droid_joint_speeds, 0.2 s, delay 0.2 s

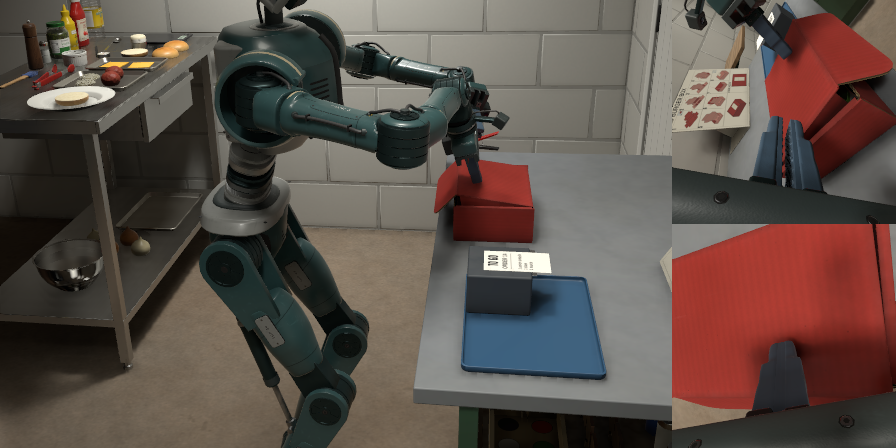R joints 85 30 -89 111 -107 73 -98, 449 -19 111, 26 26 -93, 5 -97 -25, 0. L joints 36 67 -45 105 -41 49 -150, 448 180 147, 21 -93 -30, -34 22 -91, 5. Torso joints 413. Base. Camera 454 -1703 757, -17 90 -41, 99 16 -4

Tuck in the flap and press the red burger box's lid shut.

[-0.06, -0.01, -0.04, -0.03, -0.07, -0.05, 0.00, 1.00, 0.92, -0.31, -0.31, 0.09, -1.32, 0.94, 0.89, 1.00, 0.000, 0.000, 0.000, 0.00]
